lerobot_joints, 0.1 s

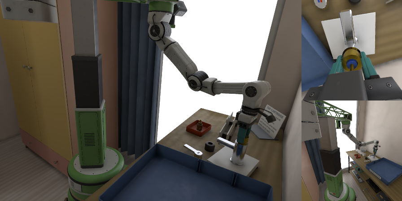R joints 38 42 24 64 -16 -103 173, 656 -490 163, 0 0 -100, 79 61 0, 44. Torso joints 598. Base. Camera 129 -1162 582, 14 93 -34, 99 -13 5
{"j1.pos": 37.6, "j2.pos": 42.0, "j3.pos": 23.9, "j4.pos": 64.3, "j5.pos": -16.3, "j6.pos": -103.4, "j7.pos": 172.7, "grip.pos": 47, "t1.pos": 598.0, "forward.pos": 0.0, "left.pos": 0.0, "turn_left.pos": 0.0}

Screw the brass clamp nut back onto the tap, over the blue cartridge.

{"j1.pos": 36.7, "j2.pos": 42.7, "j3.pos": 26.0, "j4.pos": 63.9, "j5.pos": -17.8, "j6.pos": -102.9, "j7.pos": 171.8, "grip.pos": 64, "t1.pos": 597.1, "forward.pos": 0.0, "left.pos": -0.1, "turn_left.pos": 0.0}
